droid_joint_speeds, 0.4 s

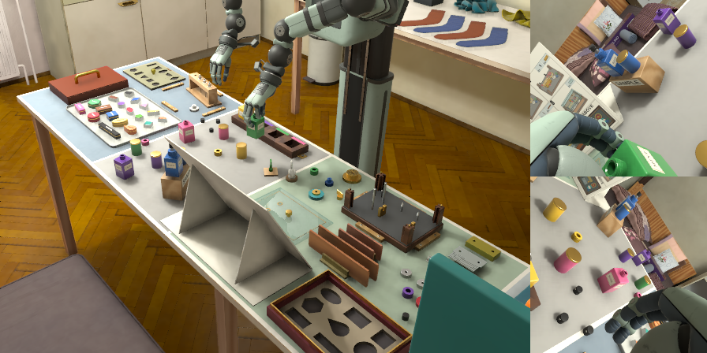R joints 135 10 0 132 -13 34 -34, 450 -171 127, 9 0 -100, 93 35 8, 27, tips 12 20 105, 20 59 105, 6 59 105, -8 34 55. L joints 115 24 51 101 54 21 -5, 567 160 144, 1 0 -100, -98 -19 -1, 34, tips 13 -15 105, 20 -61 105, 6 -61 105, -8 -34 48. Torso joints 744. Base. Camera 1495 1325 942, -53 -64 -56, -77 64 0

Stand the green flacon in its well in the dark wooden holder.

[0.11, 0.63, -0.63, -0.03, -0.38, -0.17, -0.62, 0.66, 0.000, 0.000, 0.000, 0.000, 0.000, 0.000, 0.000, 0.000, 0.000, 0.000, 0.000, 0.000, 0.00, -0.08, 0.02, 0.76, 0.15, 0.43, 0.45, 0.76, 0.000, 0.000, 0.000, 0.000, 0.000, 0.000, 0.000, 0.000, 0.000, 0.000, -0.003, -0.003, 0.002, 0.000, 0.000, 0.000]
